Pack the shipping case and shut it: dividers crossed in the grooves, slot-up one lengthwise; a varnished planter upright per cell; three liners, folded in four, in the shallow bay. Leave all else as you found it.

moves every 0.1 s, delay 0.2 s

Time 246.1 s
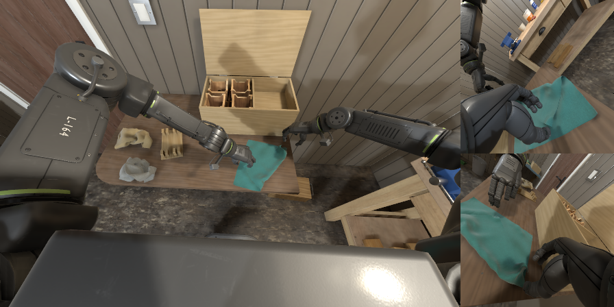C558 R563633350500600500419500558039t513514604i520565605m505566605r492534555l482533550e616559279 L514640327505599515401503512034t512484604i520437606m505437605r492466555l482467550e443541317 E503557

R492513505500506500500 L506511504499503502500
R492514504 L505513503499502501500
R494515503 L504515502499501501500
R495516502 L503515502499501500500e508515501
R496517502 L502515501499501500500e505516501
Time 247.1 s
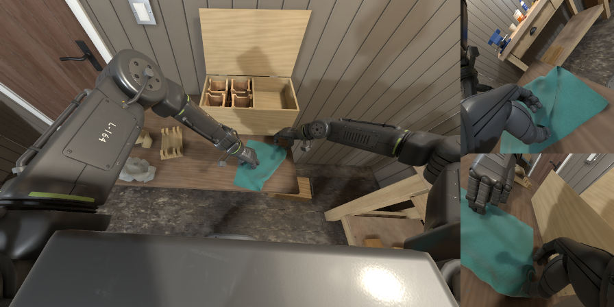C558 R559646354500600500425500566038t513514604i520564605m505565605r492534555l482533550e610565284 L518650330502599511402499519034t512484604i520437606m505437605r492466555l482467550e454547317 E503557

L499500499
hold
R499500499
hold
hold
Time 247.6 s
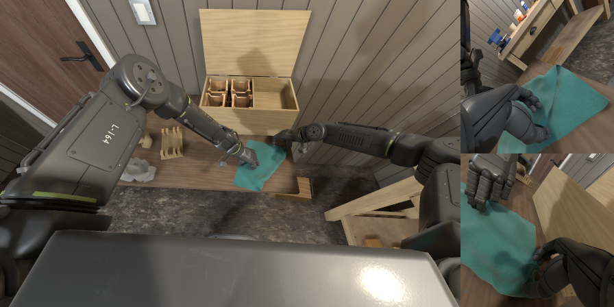C558 R558649354500600500425500566038t513514604i520564605m505565605r492534555l482533550e609567285 L519651330502599510402500519034t512484604i520437605m505437605r492466555l482467550e454548317 E503557

Rt500504500i500495500m500495500 Lt500495500i500505500m500505500
hold
Rt500504500m500495500 Lt500495500i500506500m500505500
Rt500504500i500496500m500495500 L499501499t500496500i500506500m500505500
Rt500504500i500496500m500495500 Lt500496500i500506500m500505500
Rt500504500i500496500m500495500 Lt500496500i500506500m500505500
Rt500504500i500495500m500494500 Lt500496500i500506500m500506500
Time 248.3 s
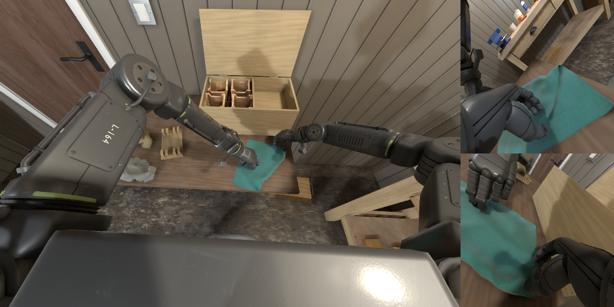C558 R558649354500600500425500566026t513519604i520557605m505557605r492534555l482533550e609567285 L519651330502599510402500519020t513478604i520444606m505445606r492466555l482467550e454548317 E503557

Rt500504500i500496500m500494500 Lt500496500i500506500m500506500
Rt500504500i500495500m500494500 Lt500496500i500507500m500506500
Rt500504500i500495500m500494500 Lt500496500i500507499m500506499
Rt500504500i500495500m500494500 Lt500496500i500507499m500506499
Rt500504500i500495500m500494500 Lt500496500i500507499m500505500
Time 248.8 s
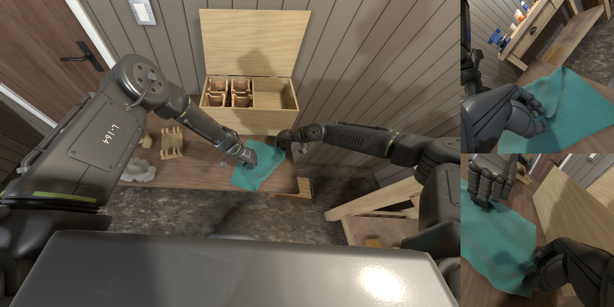C558 R558649354500600500425500566012t513525604i520551605m505548606r492534555l482533550e609567285 L519651330502599510402500519006t513472604i520453606m505453605r492466555l482467550e454548317 E503557

Rt500504500i500495500m500494499 Lt500495500m500504500
Rt500505500i500495500m500494499 Lt500494500i500505499m500505500
Rt500505500i500495500m500495500 Lt500493499m500505499
Rt500505500i500494499 Lt500492498i499504499m500504498
Rt500506499i500494498 Lt501485495i497507497m499507496r500500498l500500499
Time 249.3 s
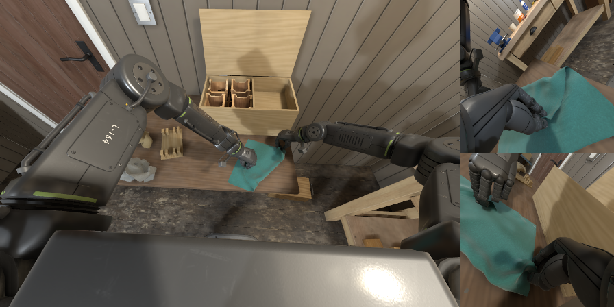C558 R558649354500600500425500566000t513530605i520544606m506541605r492534555l482533550e609567285 L519651330502599510402500519000t513471606i521458605m505457607r492466555l482467550e454548317 E503557

Rt499508500 Lt501480493i496510496m499510495l500500498
Rt500506498i499498499m499496498 Lt501479492m499510495r500500497l501500498
Rt501512496i498495498m499493496r500500499l500500499 Ll501500498
Rt501518493i496492497m498490494r500500497l500500498 Lr500500498l501500498
Rt502520492i497492496m498490494l501500498 Lr500500498
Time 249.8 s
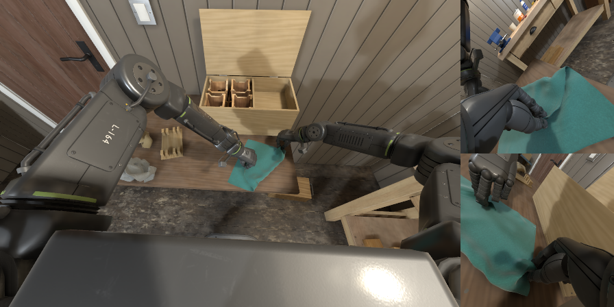C558 R558649354500600500425500566000t512530606i521540605m506540607r492534555l482533550e609567285 L519651330502599510402500519000t513471606i520460605m507458606r492466553l483467548e454548317 E503557

Rl501500498 Lr500500498l500500498
Ri497492497r500500498l501500498 Lr500500498l500500498
Ri496493497r500500498 Lr500500498
Rr500500498l500500498 Lr500500498l500499498
Rr500500498l500500498 Lr500499498
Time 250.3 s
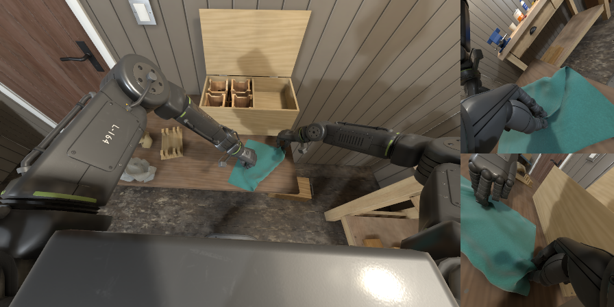C558 R558649354500600500425500566000t512531605i521539604m506540606r492534552l483533547e609567285 L519651330502599510402500519000t513471606i520460605m507458606r492466550l482467545e454548317 E503557

Rr500500498
Rr500500498l500501498 L499500499l500499499
R498497499r500501498 L499498499r500499499
R498495499 L499496498501500500500
R497492499500499500500l500501499 L499493497502499500500
R496489499r500501499 L499490496503498500500r499499499
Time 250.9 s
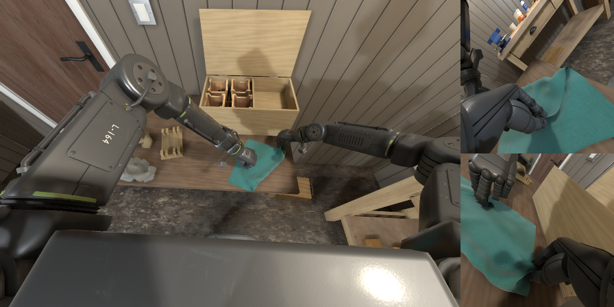C558 R558648354500600500425500566000t512531605i520539604m506540606r492534548l482534544e609566285 L519651330502599511402500519000t513471606i520460605m507458606r492465547l482465543e454547317 E503557

R494485499500498500500 L498487495503498499500
R493482499501498499500 L498485494503497499500
R490481499501498499500r499501500e500488503 L497484492503497499500
R487482498500498499500e498488505 L497484491503497499500
R486485499500497499500e495490508 L496486489503496498500
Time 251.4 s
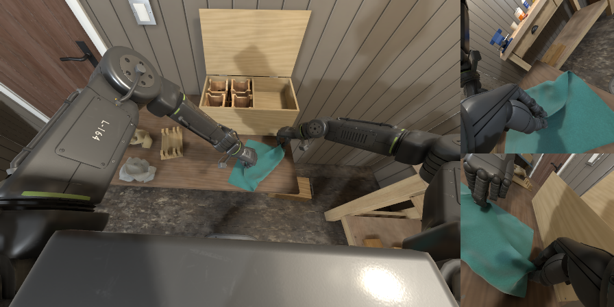C558 R556643354500600500423500564000t512531605i520539604m506540606r492535547l482535543e610563285 L518646329502599515401499516000t513471606i520460605m507458606r491464547l482465543e450544317 E503557

R486488498501495497500e495493507 L496488488503495498500
R484491498501494496500e493494509 L495489486502494498500
R482491498502493495500 L494490485502493498500e479505499
R480492498502493495500 L493490483502492497500e476508498
R479493498502493495500 L493490482502492497500
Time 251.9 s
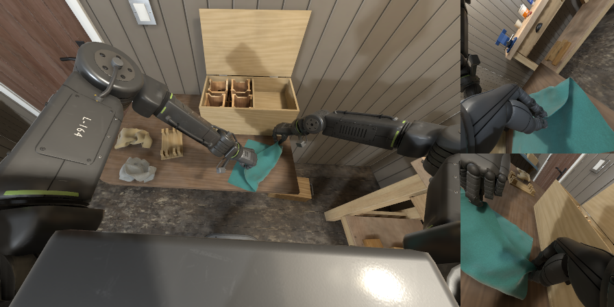C558 R551638354504600502419502559000t512531605i520539604m506540606r491536547l482535543e608559288 L517641324503598519400501508000t513471606i520460605m507458606r491464547l482465543e441544317 E503557

R478494498502492494500 L492491482502492497500
R477494498502492494500 L492491482502492497500
R477494498502492494500 L491492482502492497500
R476494498502493495500 L491494483502492497500
R477494498502493495500e484492514 L490496484502492496500
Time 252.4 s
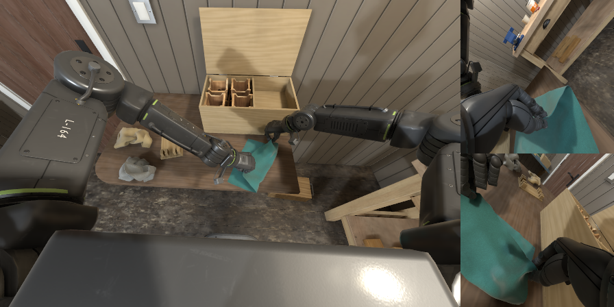C558 R541635354512599506413508549000t512531605i520539604m506540606r491536547l482535543e604557293 L514636316505597522400506495000t513471606i520460605m507458606r491464547l482465543e431548316 E503557

R477495498502492495500 L489498486502492495500
R478497499502492494500 L487500489501493493500
R479500501502492494500 L486503493501495492500
R479502502502493494500 L487505496500496492500
R480505503502494493500 L487507498500497492500
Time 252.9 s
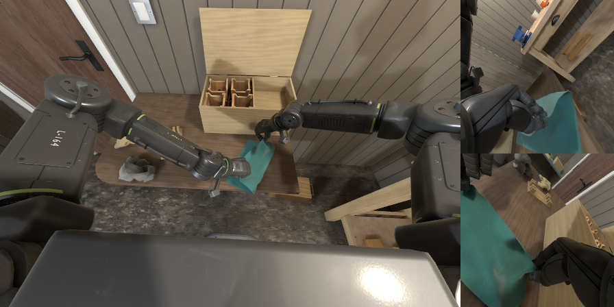C558 R534634354519598510409513540000t512532605i520539604m506540606r491536547l482535543e597554298 L510636312509596525402513486000t513471606i520460605m507458606r491464547l482465543e420557312 E503557

R482508504502495493500 L488507499500497493500
R485509505502495494500 L489507500500497493500
R488509505502495495500 L491507501500497494500
R490508505501496496500 L492506501500498495500
R492507503501497496500 L493505500
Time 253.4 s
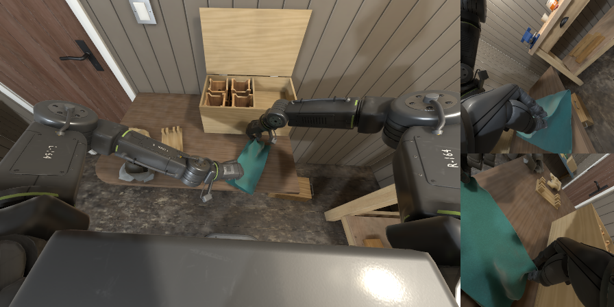C558 R527637356526595514408521533000t512532605i520539605m506540606r491536547l482535543e589555303 L506639312518595525404523482000t512471606i520460605m507458606r491464547l482465543e410566306 E503557

R493505502501498497500 L495503500501499497500
R495504501501498498500 L496502499
R497502501 L498501499500499498500
R498501500 L499501499
hold
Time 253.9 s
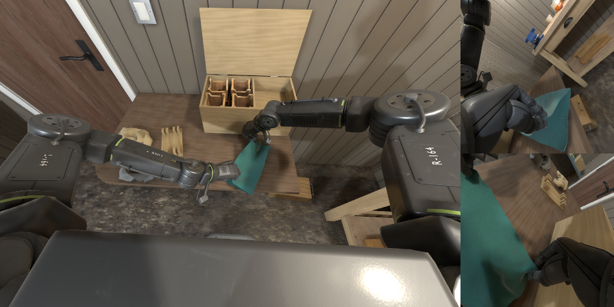C558 R524639358530594516408524530000t512532605i520539605m506540606r491536547l482535543e585557305 L504640312522594526406527481000t512471606i520460605m507458606r491464547l482465543e406570302 E503557

hold
hold
L500499499
hold
R501499499
R502499499 L501499499
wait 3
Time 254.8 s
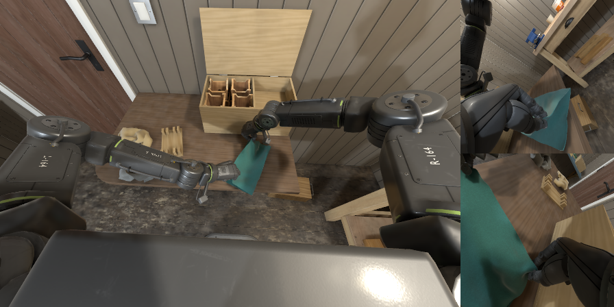C558 R524639358530594516408524530000t512532605i520539605m506540606r491536547l482535543e585557305 L504640312522594526406527480000t512471606i520460605m507458606r491464547l482465543e406570302 E503557

R500499498500500499500
hold
R500500499
L499500500
R499502500500500499500 L498501500500501499500
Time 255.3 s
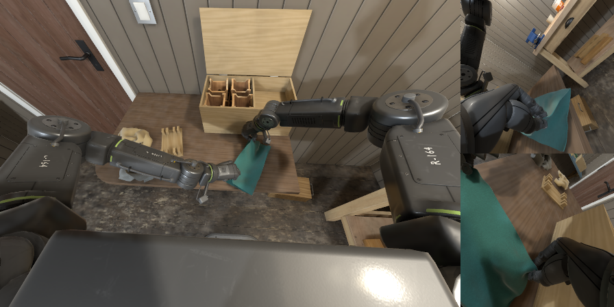C558 R525639358530594516408525530000t512532605i520539605m506540606r491536547l482535543e585557305 L504640313522594526406527480000t512471606i520460605m507458606r491464547l482465543e406570302 E503557

R498503500500501498500 L496503501500501498500
R498504501 L495505502500502497500
R497505501500501497500 L493506503500502496500
R496507502499502496500 L492508504500503495500
R496508502499502495500 L491509504499503494500
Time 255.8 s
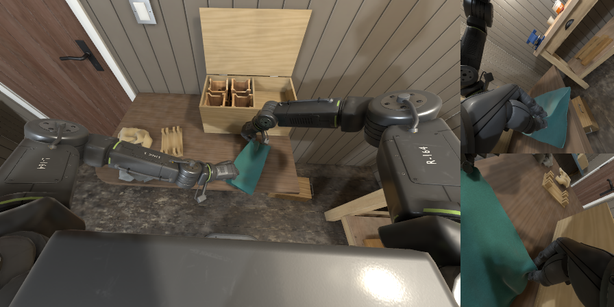C558 R524641359532593515409527531000t512532605i520539605m506540606r491536547l482535543e583558306 L502642313525593525406530482000t512471606i520460605m507458606r491464547l482465543e404572300 E503557

R496509503499503495500 L490511505499503494500
R496510502499502495500 L490511504500503494500
R496510502499502495500 L491511503500502494500
R497510502499501495500 L494510502500501495500
R497509501 L496509501501500496500
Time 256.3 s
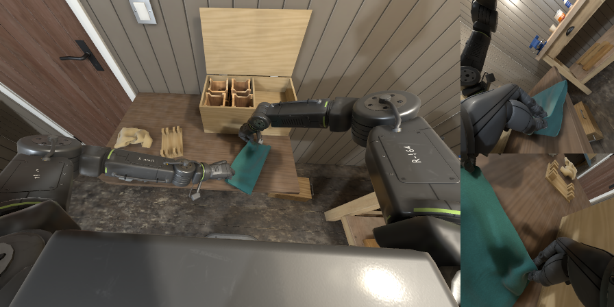C558 R523645360539591512412534533000t512532605i520539605m506540606r491536547l482535543e577560308 L499646316534591523409538485000t512471606i520460605m507458607r491464547l482465543e399578293 E503557

R498508501500500497500 L498507500501500497500
R498506500500500498500 L498505499501500498500
hold
hold
hold
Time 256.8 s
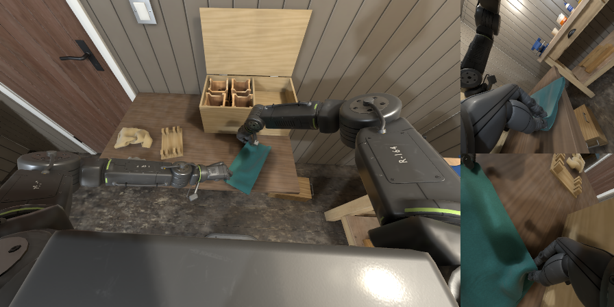C558 R522648361543589511414538533000t512532605i520539605m506540606r491536547l482535543e573562309 L498649316538589524410542486000t512471606i520460605m507458607r491464547l482465543e397583288 E503557

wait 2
Ri497493497m498491495
Rt502510496i499501500m499499498r500500501l500500501 Lt501485495i498503499m498504497r500500501l500500501
Rt501493499i501514502m500514500r501498503l500499502 Lt500498498i500492501m499494498r500502505l501501505
Rt500481500i500526501m499524500r500498507l501498506 Lt500506499i500486501m499487499r500502507l500501504
Rt500478500i500523500m499524499l500499504 Lt500508499i501485500m499486499l501501506
Rt500485500i499514499r500500504 Lt500509500i500487499m499490500r500500504
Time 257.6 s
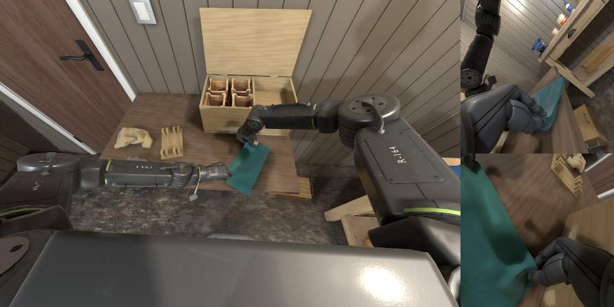C558 R522648361544589512414538533012t513527605i521551606m506552606r492534550l482534545e573562309 L497649316538589524410542486004t512470604i520455607m506452605r491466551l482466546e397583288 E503557

Ri499506499m500506499r500500502l500500501 Lt500504500i500493499m499496500l500501502
Rl500500501 Li499498500
Rr500500501
Rl500500501
hold
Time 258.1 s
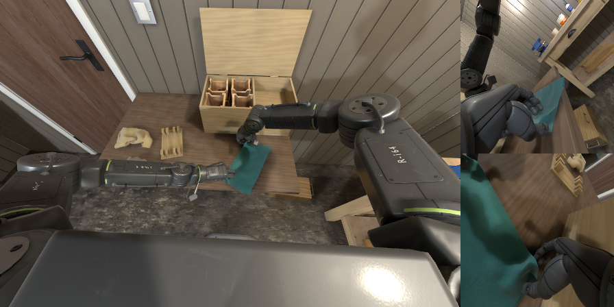C558 R522648361544589512414538533043t513512604i520566605m506567605r492534555l482533549e573562309 L497649316538589524410542486022t512478604i519443606m505443605r491466555l482467550e397583288 E503557

Rl501500501
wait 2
R501496499500500501500e500496500 L498498501
R501492499 L495497503
R501487499500500503500 L492495504
R501483498500500504500 L491494504t500502500i500498500m500499500
R501476498500501505500 L494491504500499501500
R502471499499501506500 L496489504499497503500t500502500i500498500m500498500
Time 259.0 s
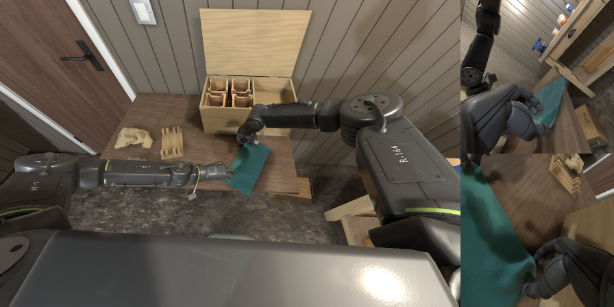C558 R522646361542590511413536533043t513512604i520566605m506567605r492534555l482533550e575560309 L496649317538589524410542486022t512478604i519443606m505443605r491466555l482467550e395582287 E503557

R504465498499501507500 L498486504498495506500t500503500i500497500m500497500
R509463497499501509500 L499483505498494507500
R521465493499501510500e534484487 L500479505498493509500t500505500i500495500m500495500e511460528
R533472489498502510500 L500478506498493509500t500502500i500498500m500498500e513456528
R542480486498502509500 L500478506498493509500t500505500i500495500m500495500e515457526
